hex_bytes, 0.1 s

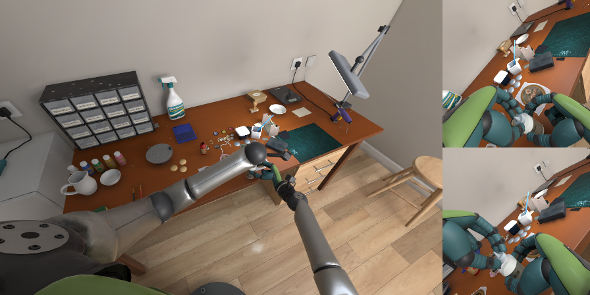R 147 642 472, -87 27 41, 42 0 91, 31, tips 15 23 124, 23 70 126, 7 68 125, -10 43 56, -22 42 51. L 138 599 473, 4 100 5, -12 5 -99, 15, tips 15 -34 123, 23 -63 124, 5 -64 124, -10 -43 56, -22 -42 51. Camera 702, 0 73 68, 100 0 0

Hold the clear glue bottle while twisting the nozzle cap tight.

800800800800800800D628008008008008008008008008008008008008008008007F77FD8037E0821A43FF2800800800800800800800800800800800800800800800
